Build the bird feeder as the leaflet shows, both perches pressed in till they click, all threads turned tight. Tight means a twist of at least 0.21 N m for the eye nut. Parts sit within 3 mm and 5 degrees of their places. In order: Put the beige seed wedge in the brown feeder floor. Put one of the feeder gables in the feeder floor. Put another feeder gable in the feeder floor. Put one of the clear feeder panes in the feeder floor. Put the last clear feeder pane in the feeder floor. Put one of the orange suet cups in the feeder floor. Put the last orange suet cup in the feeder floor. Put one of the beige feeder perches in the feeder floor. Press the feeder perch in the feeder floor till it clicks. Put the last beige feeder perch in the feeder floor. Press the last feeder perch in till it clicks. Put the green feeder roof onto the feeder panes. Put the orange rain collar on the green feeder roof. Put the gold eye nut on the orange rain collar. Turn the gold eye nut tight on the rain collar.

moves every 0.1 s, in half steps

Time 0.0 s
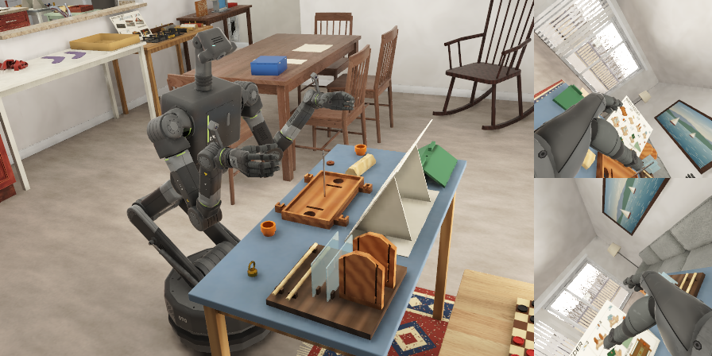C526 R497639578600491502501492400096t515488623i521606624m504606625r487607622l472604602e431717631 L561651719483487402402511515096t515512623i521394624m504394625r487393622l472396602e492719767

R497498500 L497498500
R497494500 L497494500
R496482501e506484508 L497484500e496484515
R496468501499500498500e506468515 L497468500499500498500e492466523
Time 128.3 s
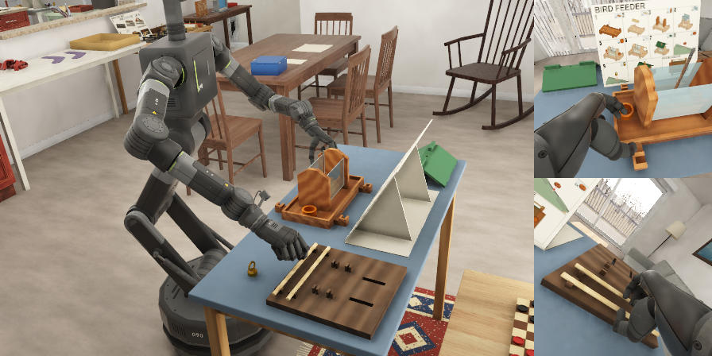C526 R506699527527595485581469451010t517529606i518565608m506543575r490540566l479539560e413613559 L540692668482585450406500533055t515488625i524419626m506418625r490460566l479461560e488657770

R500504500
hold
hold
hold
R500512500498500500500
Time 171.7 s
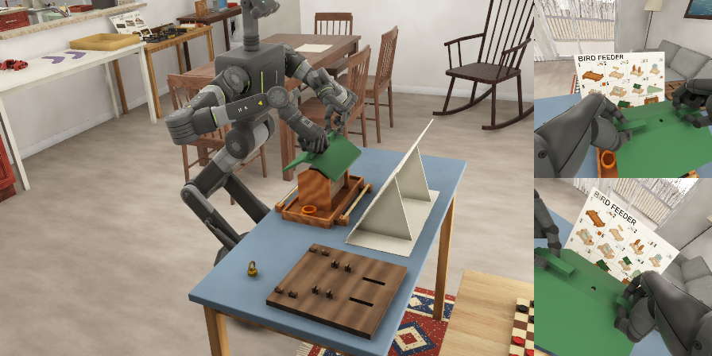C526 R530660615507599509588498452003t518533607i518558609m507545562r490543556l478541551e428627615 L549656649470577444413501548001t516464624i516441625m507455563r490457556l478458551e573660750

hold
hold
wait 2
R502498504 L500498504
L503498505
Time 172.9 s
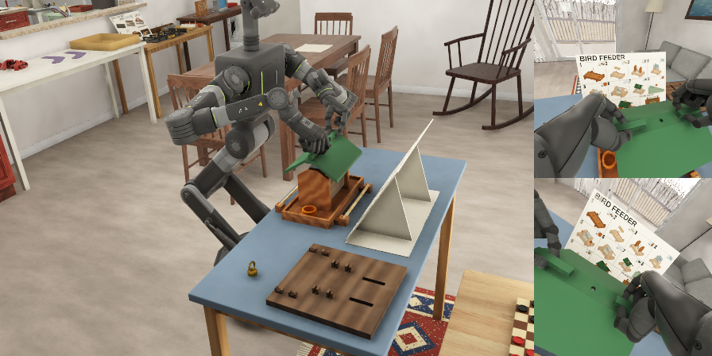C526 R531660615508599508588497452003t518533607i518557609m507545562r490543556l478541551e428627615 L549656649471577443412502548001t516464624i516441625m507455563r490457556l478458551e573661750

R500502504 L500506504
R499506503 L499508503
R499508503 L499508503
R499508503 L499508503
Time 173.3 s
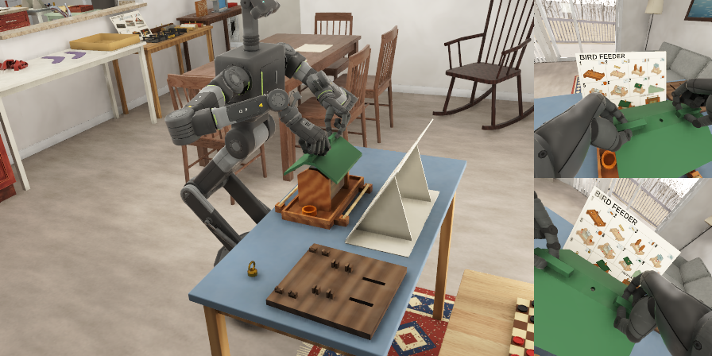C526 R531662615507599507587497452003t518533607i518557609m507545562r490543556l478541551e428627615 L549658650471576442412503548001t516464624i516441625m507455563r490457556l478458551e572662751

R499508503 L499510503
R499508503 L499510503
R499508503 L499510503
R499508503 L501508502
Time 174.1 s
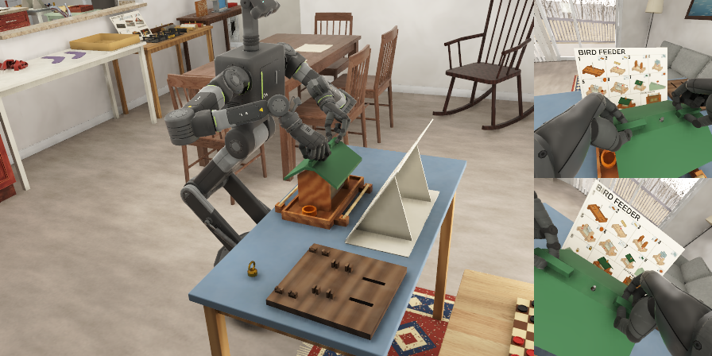C526 R531667615507599507587497452003t518533607i518557609m507545562r490543556l478541551e428627615 L549663649471576442412503548001t516464624i516441625m507455563r490457556l478458551e571665753

R499508503 L499508503e502500504
R499508503 L499510503
R499508503 L499510503
R499506503 Lt503483494
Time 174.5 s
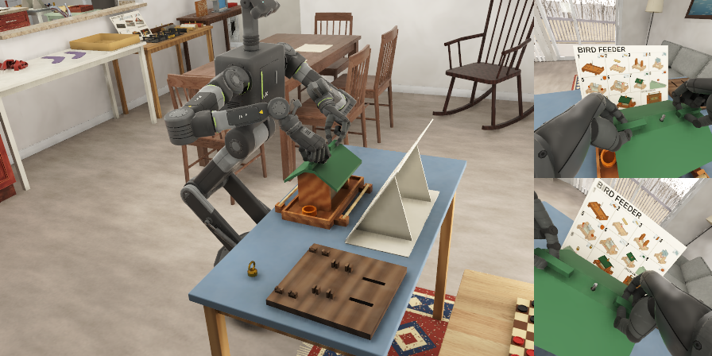C526 R530669615507599507587497452003t518533607i518557609m507545562r490543556l478541551e427627615 L549665649471576442412503548001t516464624i516441625m507455563r490457556l478458551e572665754

L500502504
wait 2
R501500502 L501500502
Rt502509495i502492495 Lt501488496i501513495
Rt501503499i501497499 L501498502t500496499i500504499
R502498504t500499500i500501500 L501496502t500501500i500499500
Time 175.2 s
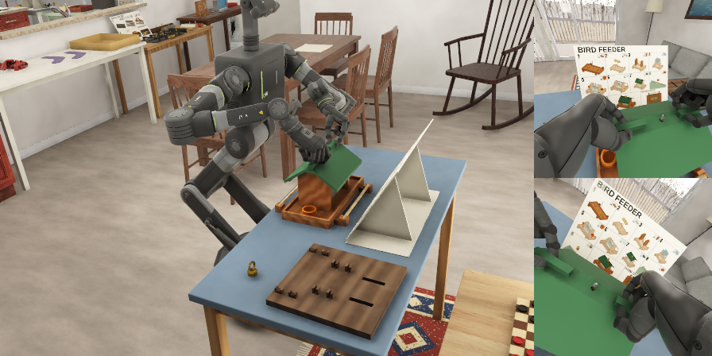C526 R530669615507599507587497452003t519533607i519558609m507545562r490543556l478541551e427627615 L549665650471576442412503548002t517465624i516441625m507455563r490457556l478458551e572665754

Rt499498500 Li501499500
Rt499498500i499502500 Lt500502500i500498500
Rt500497500i499502500 Lt500502500i500498500
Rt500494500i499507500m500499502r500499501l500499501 Lt501502500i500498500
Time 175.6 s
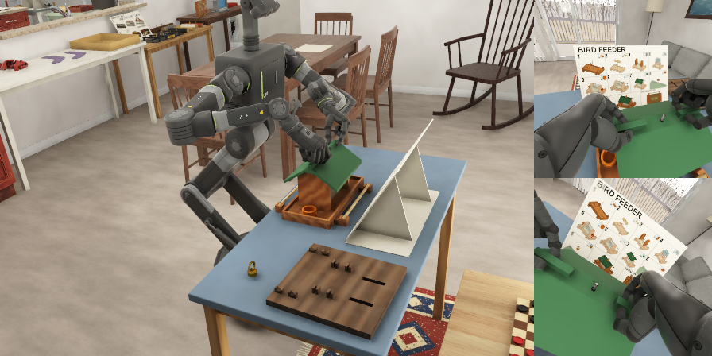C526 R531669615507599507587497452007t518531607i518560609m507545562r490543556l478541551e427628615 L549665650471576442412503548006t517467624i516438625m507455563r490457556l478458551e572665754

Rt500496500i499506499m500499505r500499502l501498503 Li500499500
Rt500499500m500499506r500498506l500498505 Lt500502500m500501504r500502502l500501501
Rt500502499i500501499m500500506r500499504 Lt498502500i499499500m500502507r500502506l500500503
R498490501m500500506r500497504 L500488504t498502500m500503505r500500505l500501504
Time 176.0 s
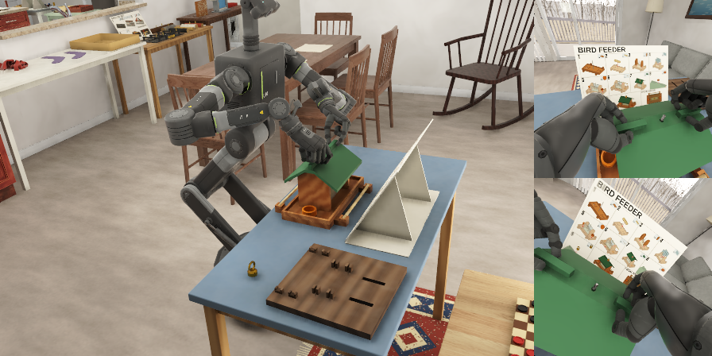C526 R531669615507599507587497452012t518527607i517566608m507544569r490541561l478539555e427628615 L549665650471576442412503548008t517469624i516437625m507456567r490459558l478459552e572665754

R498476501t500501500m500500505r500498503l501500502 L503472510i499499500m500500506r500501503l501503504
R498460501501502497500r500499503 L512466530t499501500m499499505r500500502l501502505
R498454501505510493500r500500502l501500502 L526476561r500500502
R498452501510518488500r500500502l500500502 L540494588r500500502e531504576
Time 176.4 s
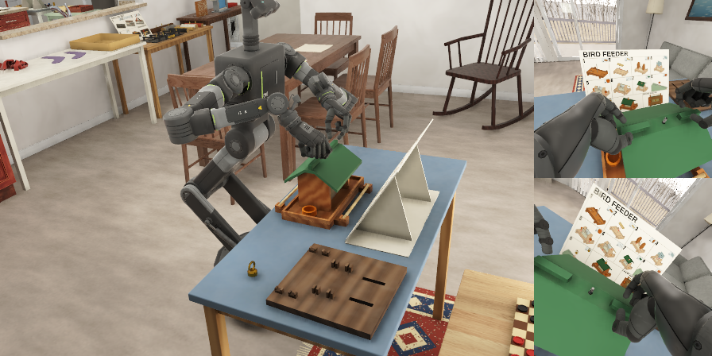C526 R530663615509599508586496450011t518528607i518565608m507544573r490539564l479539557e427626615 L552660655471576442412503548009t515471624i515436625m506457573r490459562l478461558e574664757

R498456501514524484500m500500501r500500502 L547514602503500501500m500500501r500500502l500500502e531510601
R498460501516528483500r500501501l500500502 L549528605r500500502e523514615
R496464500517530482500r500501501 L550534607504500500500r500500502e514514624
R496468502516528483500 L551534604504500498500l501500500e509506627
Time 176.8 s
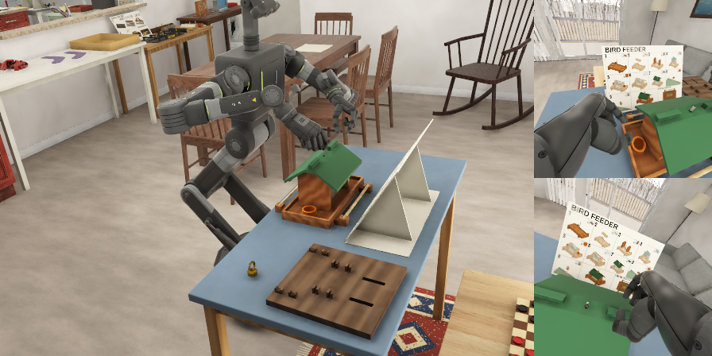C526 R530655615523596515575493434011t518529607i518565608m507544574r490540566l479539560e422618617 L561665675471577443412502548009t515471624i515436625m506457574r490459565l478461560e579667779

R496468502514526484500 L551534604505500497500r500501501e503498630
R498470501512522484500 L554534605505500497500e496488633
R498474501510516488500 L555532607506498499500e489478633
R500484500506510494500 L554530605508498498500e484468628
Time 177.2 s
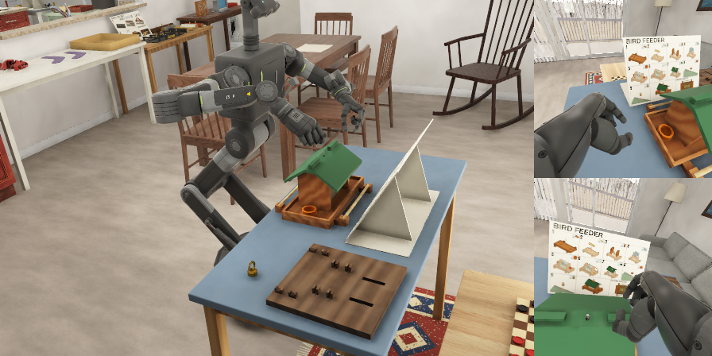C526 R530650615535592519563491423011t518529607i518565608m507544574r490540566l479539560e418611619 L572672695473579446412502547009t515471624i515436625m506457574r490460566l479461560e579665805

R501492502 L552528606508498498500e478458625
L550526607509500495500
L548524608509498495500
L547520609512498496500
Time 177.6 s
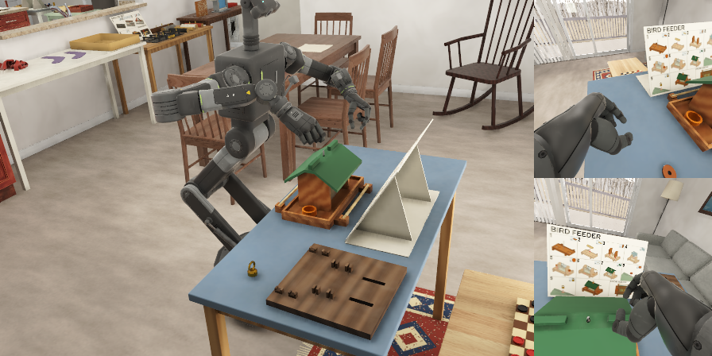C526 R530649615536591520562492422011t518529607i518565608m507544574r490540566l479539560e418611619 L582677716476583450411502546009t515471624i515436625m506457574r490460566l479461560e574655829

L543520611512498496500
L540518613512498496500
L536518614513496495500
L531516613515496494500
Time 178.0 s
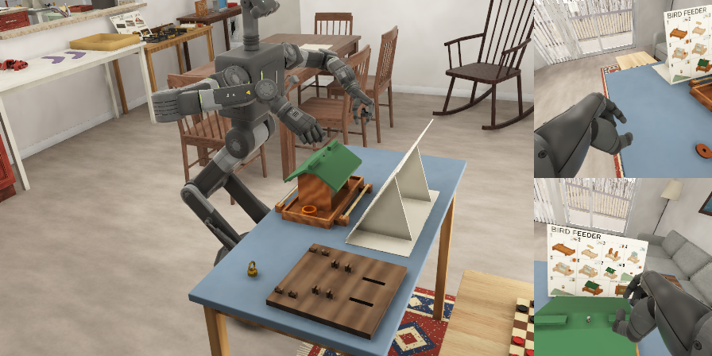C526 R530649615536591519562492422011t518529607i518565608m507544574r490540566l479539560e418611619 L590681738479588457411501545009t515471624i515436625m506457574r490460566l479461560e565638848

L527516615515496494500
L524514617517498493500
L520516618517498493500
L515516617517496493500
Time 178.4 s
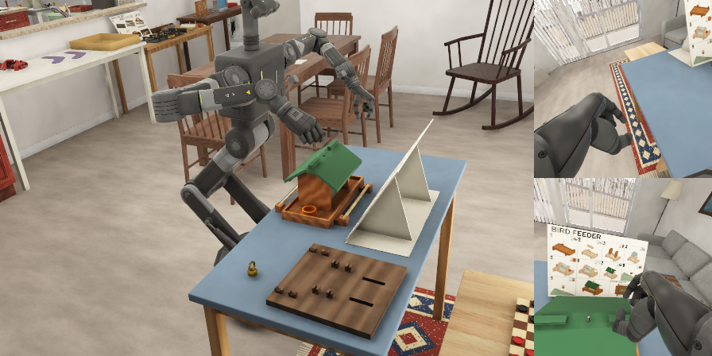C526 R530649615536591519562492422011t518529607i518565608m507544574r490540566l479539560e418611619 L595684761484593466410500543009t515471624i515436625m506457574r490460566l479461560e554615858

L512516616518496495500e448404514
L509516615520496494500
L508518618519496492500
L506520617519496492500
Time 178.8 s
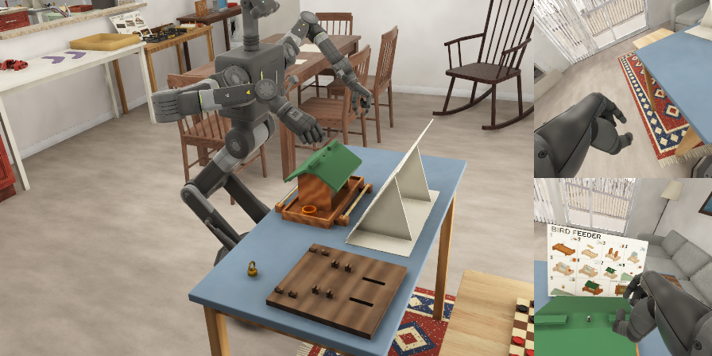C526 R530649615536591519562492422011t518529607i518565608m507544574r490540566l479539560e418612619 L597688785490597477409500540009t515471624i515436625m506457574r490460566l479461560e544598860

L505520615519496492500
L503522616520496494500
L503522616520496494500
L503522612520496494500
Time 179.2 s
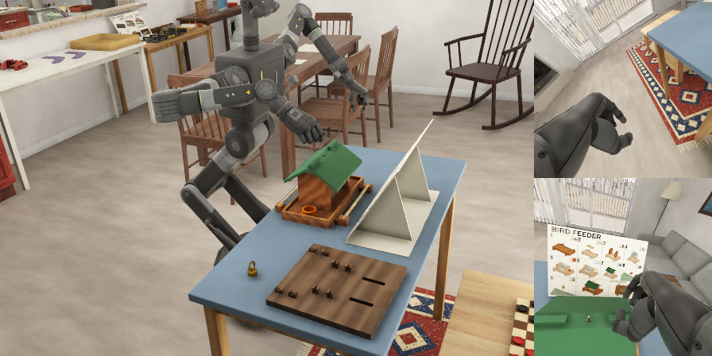C526 R530649615536591519562492422011t518529607i518565608m507544574r490540566l479539560e418612619 L598692806494599487408500538009t515471624i515436625m506457574r490460566l479461560e537590860

L505522608517496493500
L505518590515498494500
L507514569512498496500
L506508542
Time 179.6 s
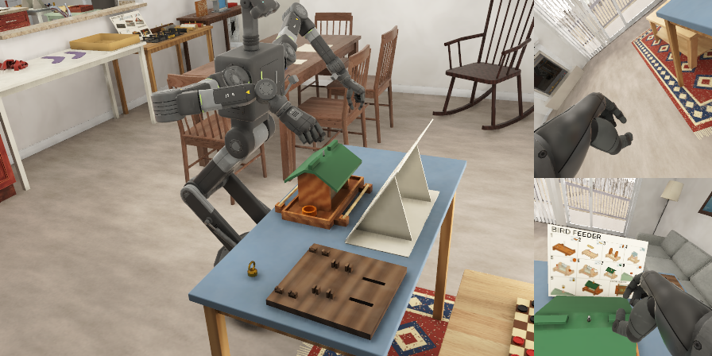C526 R530649615536591519562492422011t518529607i518565608m507544574r490540566l479539560e418612619 L599696827499600499407500536009t515471624i515436625m506457574r490460566l479461560e533589862

hold
L502500504502500499500
hold
hold
